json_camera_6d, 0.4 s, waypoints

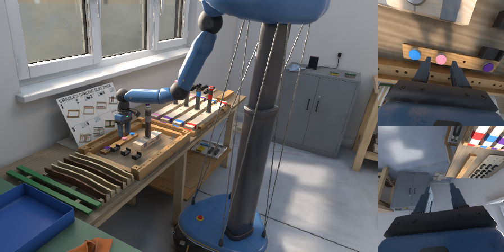R 494 -416 2033, 3 51 86, -99 -13 11, 44. L -371 39 1654, -7 91 41, -47 33 -82, 48. Base. Camera 790, 7 -91 -41
{"right": {"position": [0.494, -0.416, 2.033], "rotation": [-0.161, 0.853, -0.496, -0.987, -0.125, 0.105], "gripper": 0.044}, "left": {"position": [-0.371, 0.039, 1.654], "rotation": [0.880, 0.246, -0.407, -0.471, 0.333, -0.817], "gripper": 0.048}, "base": [0.000, 0.000, 0.000]}

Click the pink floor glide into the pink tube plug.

{"right": {"position": [0.494, -0.416, 2.033], "rotation": [-0.161, 0.853, -0.496, -0.987, -0.125, 0.105], "gripper": 0.044}, "left": {"position": [-0.370, 0.064, 1.664], "rotation": [0.880, 0.245, -0.407, -0.471, 0.333, -0.817], "gripper": 0.048}, "base": [0.000, 0.000, 0.000]}
